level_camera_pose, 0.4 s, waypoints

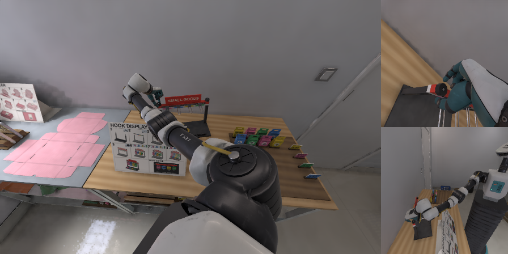R -213 492 690, 26 97 -2, 6 0 100, 24, tips 14 19 124, 15 74 125, 7 42 70, -10 41 61, -21 40 55. Base. Head -56 46. Camera 733, 0 72 69, 100 0 0
R447623423526597498506500600024t500500500i500500500m500500500r500500500l500500500 B500500500 E500500

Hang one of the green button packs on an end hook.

R447610423526597498506500600023t500501500m500501503r500500505l501499505
